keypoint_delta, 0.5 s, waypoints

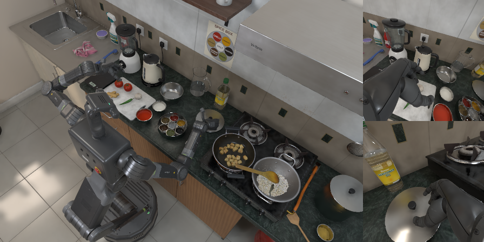R 278 1419 1069, -4 72 69, 100 0 5, 41, tips 15 8 125, 15 85 126, 6 43 74, -10 41 66, -21 39 60. L -319 1153 1204, 71 71 -7, -9 0 -100, 41, tips 15 -8 124, 15 -85 126, 6 -44 74, -10 -40 66, -22 -39 60. Base. Camera 1499, 4 80 60, 100 -5 0

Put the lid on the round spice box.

R503506505515497506506497500t500500500i500498500m500500500r500500499l500500500 L500500500t500501500i500501500m500500500r500500500l500500500 B500500500
